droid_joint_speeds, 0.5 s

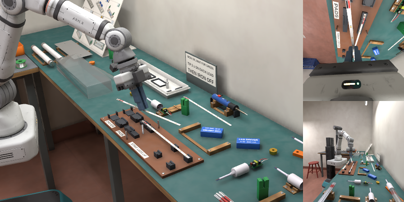R joints 34 22 94 -13 44 32, 543 -375 117, 19 -33 -93, 86 52 -1, 6. Torso joints 305. Base. Camera 316 -1664 761, 18 88 -43, 97 -23 -8

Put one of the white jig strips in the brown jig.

[0.12, 0.26, -0.08, -0.19, -0.09, 0.47, 1.00, 0.000, 0.000, 0.000, 0.000]
